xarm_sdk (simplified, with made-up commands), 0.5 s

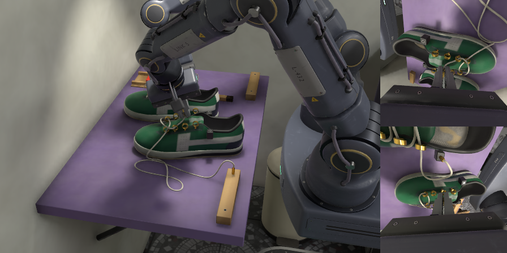R 434 -7 111, -35 25 -90, -92 -28 28, 2. L 422 30 111, -13 -46 -88, 92 27 -28, 5. Base. Camera 210 913 645, 18 -82 -54, -98 -22 0
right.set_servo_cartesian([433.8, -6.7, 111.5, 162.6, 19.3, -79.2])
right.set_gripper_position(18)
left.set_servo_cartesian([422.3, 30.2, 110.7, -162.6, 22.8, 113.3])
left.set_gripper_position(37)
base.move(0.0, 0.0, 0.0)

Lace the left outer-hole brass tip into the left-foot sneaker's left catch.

right.set_servo_cartesian([434.9, -8.2, 111.2, 162.7, 19.5, -79.6])
right.set_gripper_position(103)
left.set_servo_cartesian([421.5, 30.3, 111.2, -162.6, 22.4, 113.2])
left.set_gripper_position(0)
